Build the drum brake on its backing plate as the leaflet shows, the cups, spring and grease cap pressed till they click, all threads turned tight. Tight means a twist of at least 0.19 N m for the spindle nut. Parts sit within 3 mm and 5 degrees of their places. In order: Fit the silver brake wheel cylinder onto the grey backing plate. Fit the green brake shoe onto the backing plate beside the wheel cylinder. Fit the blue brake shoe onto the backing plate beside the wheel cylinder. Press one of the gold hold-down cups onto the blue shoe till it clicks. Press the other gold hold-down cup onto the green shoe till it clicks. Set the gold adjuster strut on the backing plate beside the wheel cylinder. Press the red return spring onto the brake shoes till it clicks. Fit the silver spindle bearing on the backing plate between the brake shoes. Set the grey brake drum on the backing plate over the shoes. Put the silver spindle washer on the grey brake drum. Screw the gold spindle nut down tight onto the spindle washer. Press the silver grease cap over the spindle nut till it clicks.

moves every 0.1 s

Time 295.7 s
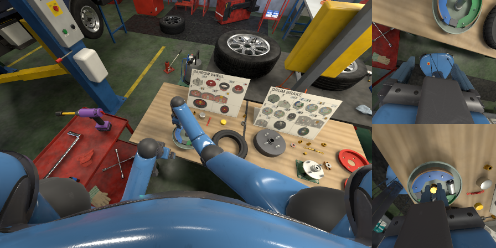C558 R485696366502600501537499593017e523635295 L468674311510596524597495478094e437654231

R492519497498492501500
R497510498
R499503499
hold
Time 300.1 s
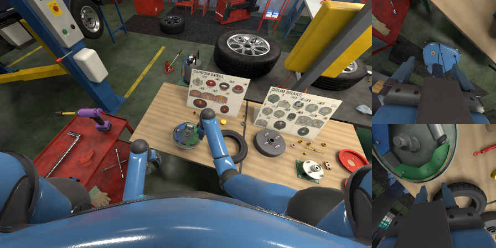C558 R524701349500600500560500580039e543651274 L445703309500600500599500513094e443654229

R510513472500503500500
R507509481499502500500
R504505490499501500500
hold
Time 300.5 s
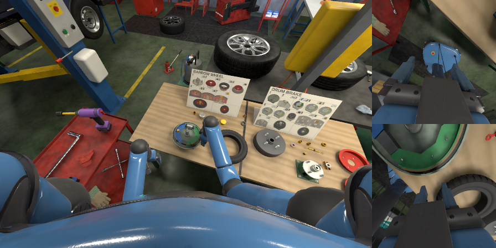C558 R527705342500600499563501578039e546654265 L445703309500600500599500513094e442654229

hold
hold
B500499500
R500499500 B502493504
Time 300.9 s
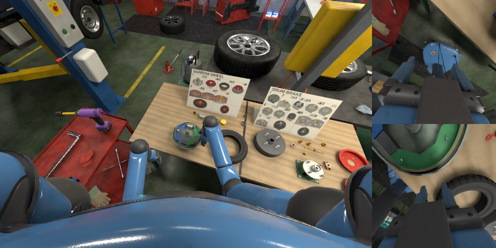C558 R527705342500600499563501578039e546654265 L445703309500600500599500513094e443654229

B505483511
B509470518
B512459524
B515451529
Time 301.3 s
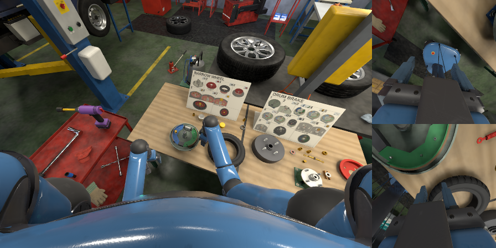C558 R528704342500600499563500578039e545654264 L445703309501600501599499513094e441654230

B517445533
B518441535
B518441536
B517444535
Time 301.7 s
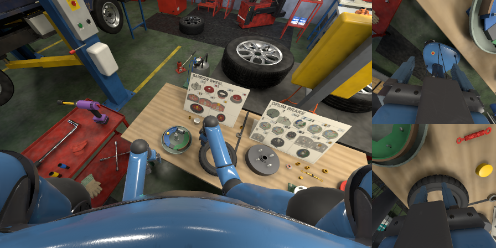C558 R526705342500600499563501578039e542654264 L444703309500600500599500513094e439654229

B516449532
B514456527
B510465521
B506476515
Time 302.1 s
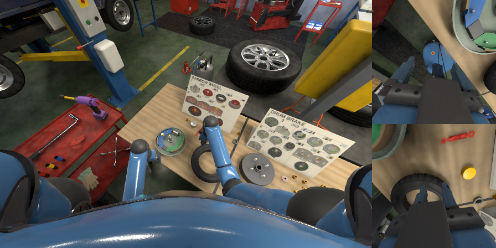C558 R526705341499600499563501578039e543654264 L444703308500600500599500513094e439654228

B503489507
hold
hold
hold
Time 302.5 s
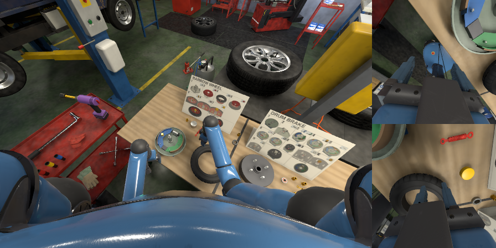C558 R527704342500600499563501578039e547654265 L445703309500600500599499513094e444654229

hold
hold
hold
hold
